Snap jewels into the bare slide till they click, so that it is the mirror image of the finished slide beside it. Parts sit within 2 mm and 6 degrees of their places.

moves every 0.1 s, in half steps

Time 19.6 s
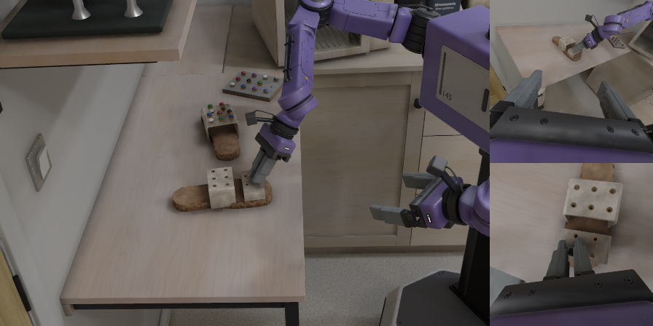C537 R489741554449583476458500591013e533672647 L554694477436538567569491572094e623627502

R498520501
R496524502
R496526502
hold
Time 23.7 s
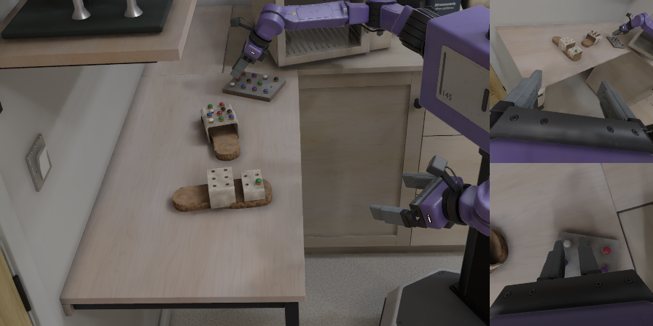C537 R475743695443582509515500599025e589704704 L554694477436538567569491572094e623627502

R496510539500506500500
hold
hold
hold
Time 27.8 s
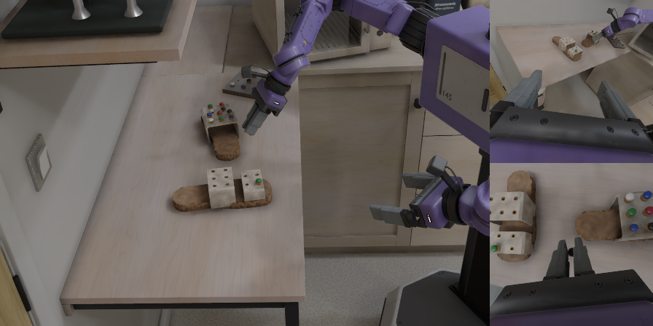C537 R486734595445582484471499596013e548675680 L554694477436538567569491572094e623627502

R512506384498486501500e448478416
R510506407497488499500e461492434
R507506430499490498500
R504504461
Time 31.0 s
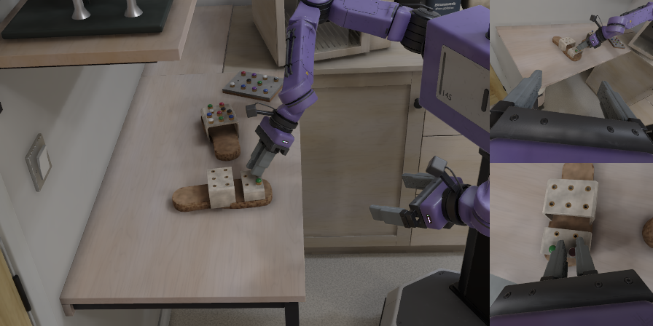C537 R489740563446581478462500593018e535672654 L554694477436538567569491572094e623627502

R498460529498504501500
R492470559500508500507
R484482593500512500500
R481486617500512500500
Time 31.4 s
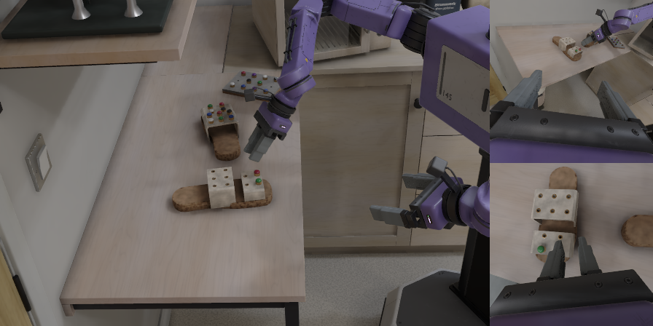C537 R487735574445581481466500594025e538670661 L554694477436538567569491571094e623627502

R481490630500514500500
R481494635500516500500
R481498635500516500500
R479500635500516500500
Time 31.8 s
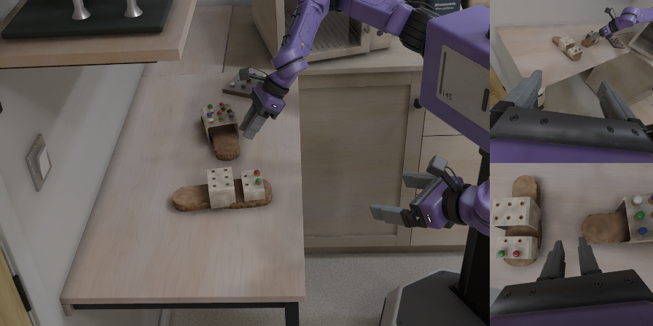C537 R484734594444581484474500597025e547674679 L554694477436538567569491571094e623627502

R480502637502516499500
R480502637502516499500
R480504637503516501500
R480504637501516502500
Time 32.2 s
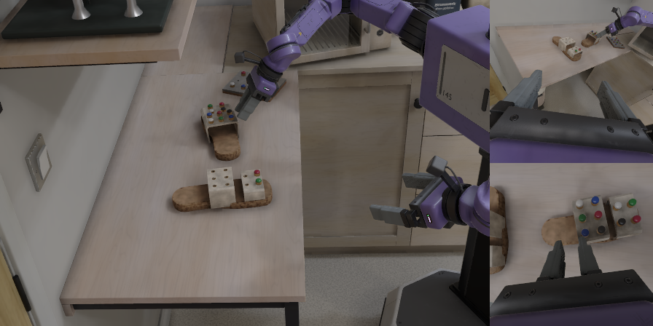C537 R480734621442581490484500599025e560683693 L554694477436538567569491571094e623627502

R480506637501516502500
R481508639500516500500
R480510637502516499500
R480512637502516499500
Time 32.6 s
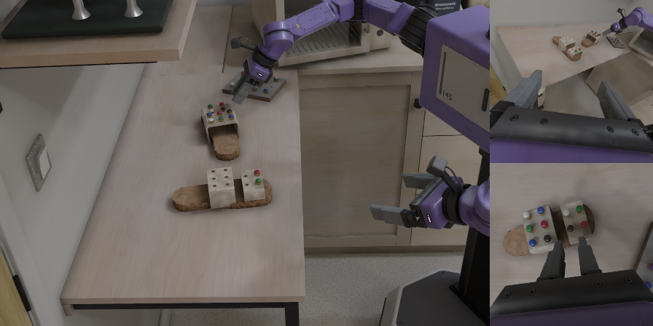C537 R477735645442581496493500600025e572694700 L554694477436538567569491571094e623627502

R481514635502516499500
R482516636501516502500
R481518635501516502500e540522510
R481520635501516502500
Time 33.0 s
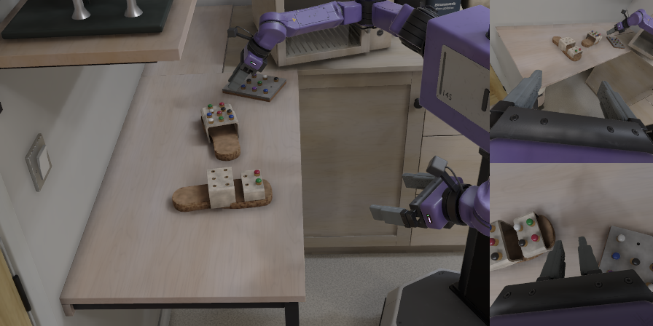C537 R474738669441581501502500600025e581701703 L554694477436538567569491571094e623627502

R481524626500516500500
R485526615500514500500
R488526592500512500500
R492522568
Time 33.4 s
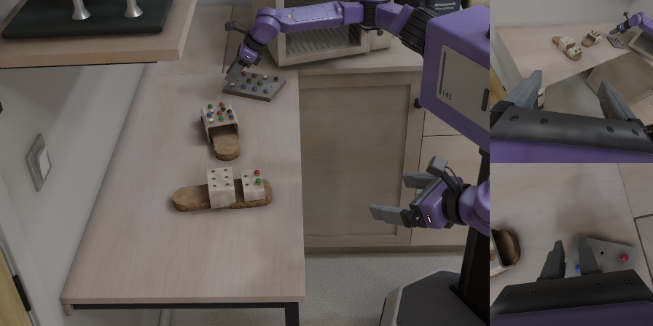C537 R471743688442581505510501599025e585702704 L554694477436538567569491572094e622627502

R494514538503504501500
hold
hold
hold
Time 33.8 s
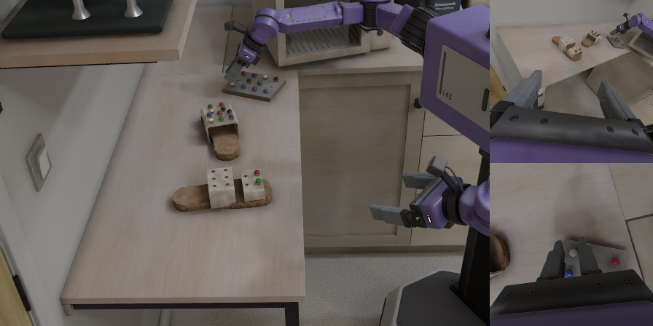C537 R470744692441581507511500599025e585703704 L554694477436538567569491572094e622627502

hold
hold
R500516500
R502530499
R502536499
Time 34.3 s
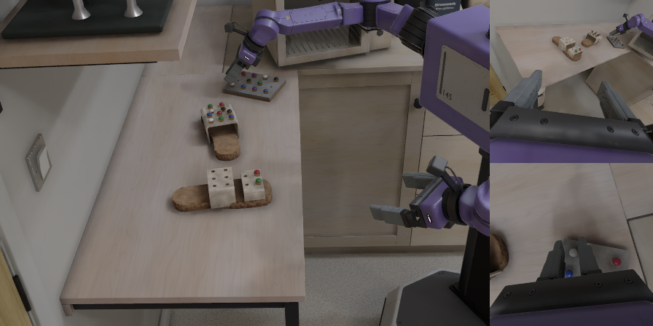C537 R470745691441581507511499599025e585703704 L554694477436538567569491572094e622627502

R500526500
R501514502
hold
hold
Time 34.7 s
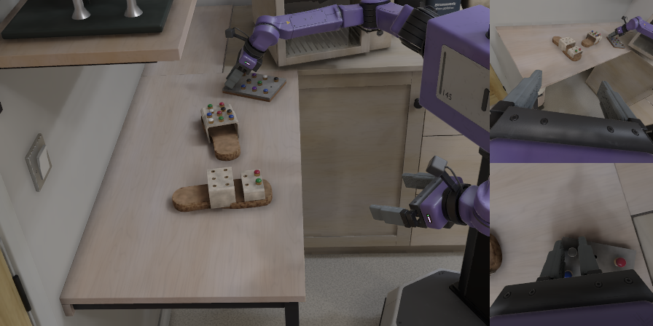C537 R470750692441581507511500599025e585703703 L554694477436538567569491572094e622627502

R500500500500502500474
hold
hold
hold
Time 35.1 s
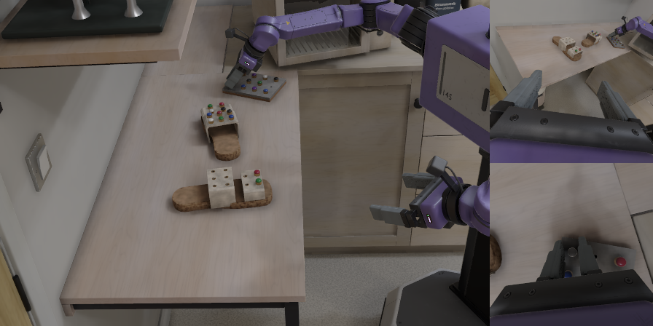C537 R470750692441581508512500599025e585703703 L554694477436538567569491572094e622627502

hold
hold
R502496499
R500484500
R500468496500498500500
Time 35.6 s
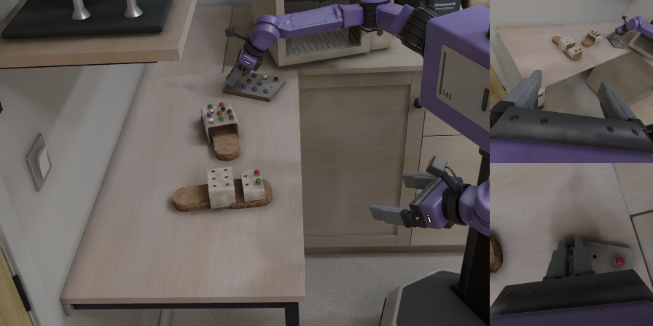C537 R470749692441581508512500599014e585703703 L554694477436538567569491572094e622627502

R502456475500496500500
R505452449500492500500
R508454417500488500500
R508456395500486500500
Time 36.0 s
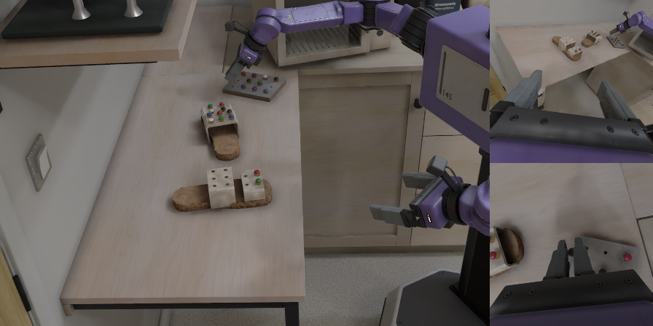C537 R471740682441581505507500600014e584702704 L554694477436538567569491572094e622627502

R510462379500484500500
R511466371499484498500
R511472367499484498500
R512476364499484498500
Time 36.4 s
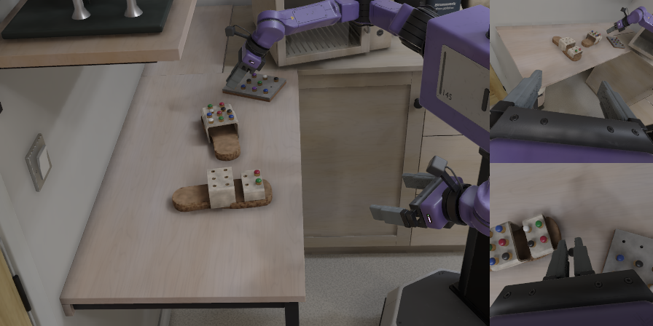C537 R473735660441581499498499600014e579698702 L554694477436538567569491572094e622627502

R512480364498484501500
R512482364498482501500
R513484366498482501500
R513486366500482500500
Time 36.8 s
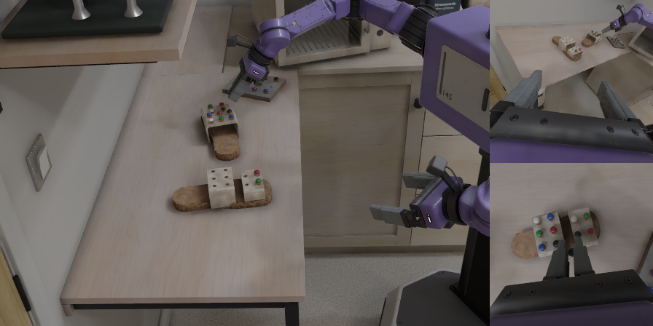C537 R475732636441581493488500599014e569691699 L554694477436538567569491572094e622627502

R512490364500484500500
R512494364500484500500
R512496364500484500500
R512496364497482499500
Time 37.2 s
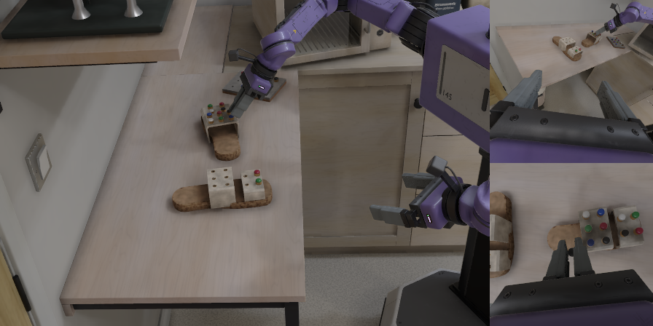C537 R477731612442581488478499598014e557680690 L554694477436538567569491572094e622627502

R512498364497482499500e434458425
R512502364498482501500
R514506363500484500500
R513510366500484500500
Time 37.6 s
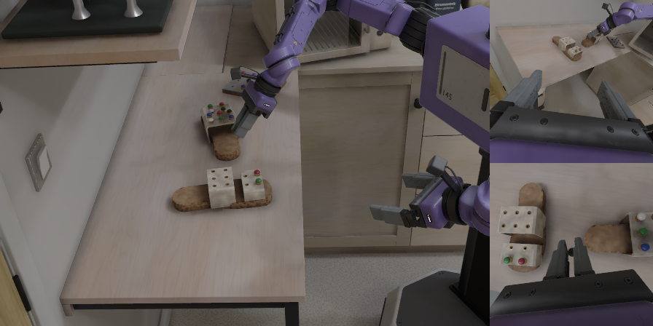C537 R479731588444581482469499595014e545673676 L554694477436538567569491572094e622627502

R512514373498484501500
R510518385498486501500
R507518406498488501500
R506516431498490501500
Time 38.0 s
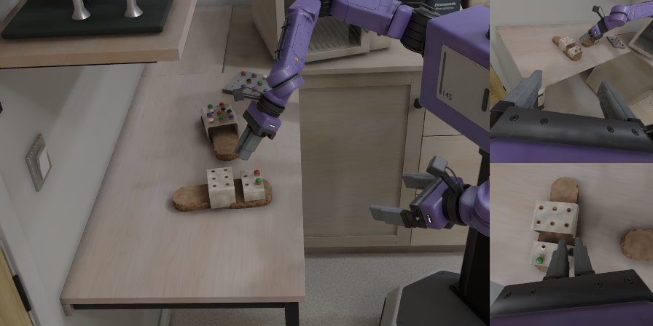C537 R481734571446581478462500592014e537670660 L554694477436538567569491572094e622627502

R502512462
hold
R499500498500500500500
hold
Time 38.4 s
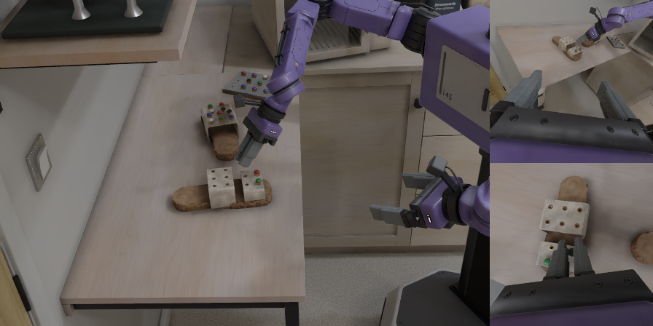C537 R481736566446581476459500591014e536670656 L554694477436538567569491572094e622627502

hold
R501500482
R503502463
R504506447
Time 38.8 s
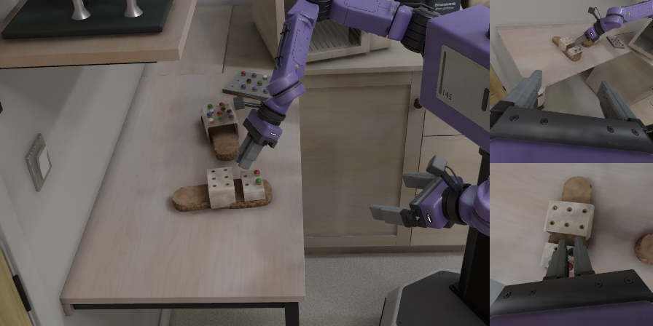C537 R481736562446581476459500591014e535670654 L554694477436538567569491572094e622627502

R505512445
R505516454
R504520465
R502522481
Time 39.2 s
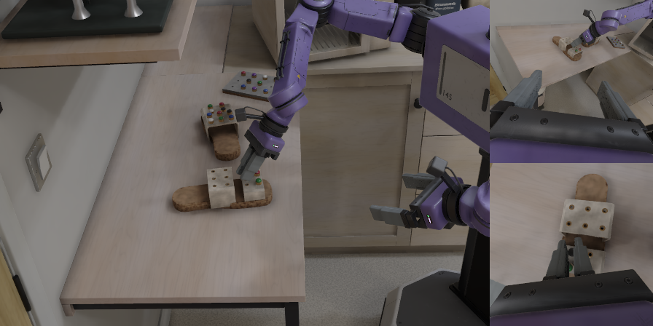C537 R482739554446581476459500591014e533671646 L554694477436538567569491572094e622627502

R499522494
R498520501
R498520501
R498520501
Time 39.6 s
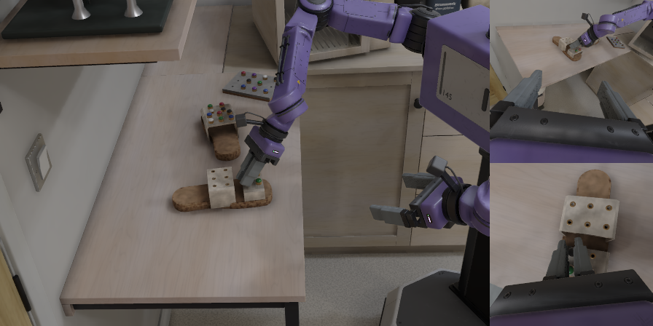C537 R482741554446581476459500591014e533672644 L554694477436538567569491572094e622627502

R496522502
R496524502
hold
hold
R498512501
